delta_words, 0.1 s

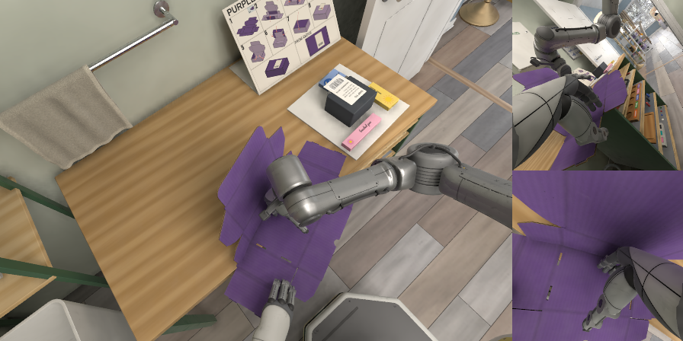R 20 776 228, 36 84 -41, -54 55 64, 104, tips 9 -10 133, 24 113 135, 6 111 136, -11 113 132. L -4 814 31, 6 86 51, -33 50 -80, 44, tips 14 -21 134, 25 -81 136, 6 -81 135, -11 -82 131. Base. Camera 1627, -8 89 44, 100 9 0

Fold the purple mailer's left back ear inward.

R left 3 down 8 near 2 tipaway 1 tipleft 2t500500500i500500500m500509499 L left 22 away 2 cw 3 open 1t500501501i501500499m500500500r500500500 B500500500
